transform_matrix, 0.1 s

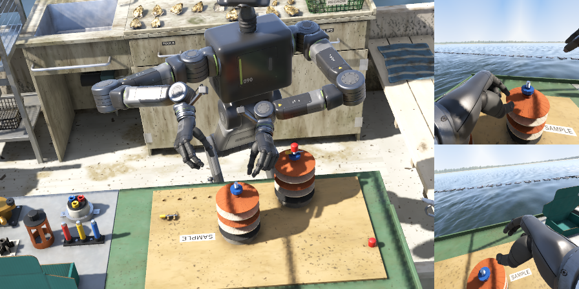R 462 -344 344, 60 35 -72, 62 -77 14, 52, tips 15 13 124, 24 79 125, 6 81 125, -10 40 66, -22 39 60. L 451 -187 218, 38 -62 -68, -91 -14 -38, 7, tips 15 -30 124, 16 -61 125, 6 -43 74, -10 -40 66, -22 -39 59. Base. Camera 1807 -693 1538, -74 22 -64, 34 94 -8
right matrix: 0.502 0.623 0.600 0.462 0.531 -0.770 0.354 -0.344 0.683 0.141 -0.717 0.344; gripper: 0.052; thumb: 0.015 0.013 0.124; index: 0.024 0.079 0.125; middle: 0.006 0.081 0.125; ring: -0.010 0.040 0.066; little: -0.022 0.039 0.060
left matrix: -0.142 -0.915 0.379 0.451 -0.769 -0.139 -0.624 -0.187 0.623 -0.380 -0.684 0.218; gripper: 0.007; thumb: 0.015 -0.030 0.124; index: 0.016 -0.061 0.125; middle: 0.006 -0.043 0.074; ring: -0.010 -0.040 0.066; little: -0.022 -0.039 0.059
base: 0.000 0.000 0.000

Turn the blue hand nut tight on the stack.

right matrix: 0.415 0.729 0.545 0.463 0.645 -0.658 0.389 -0.338 0.641 0.190 -0.743 0.340; gripper: 0.049; thumb: 0.015 0.016 0.124; index: 0.024 0.076 0.125; middle: 0.006 0.078 0.125; ring: -0.010 0.040 0.065; little: -0.022 0.039 0.059
left matrix: -0.240 -0.846 0.476 0.440 -0.793 -0.112 -0.599 -0.188 0.560 -0.521 -0.644 0.208; gripper: 0.008; index: 0.015 -0.063 0.126; ring: -0.010 -0.041 0.066; little: -0.021 -0.039 0.060
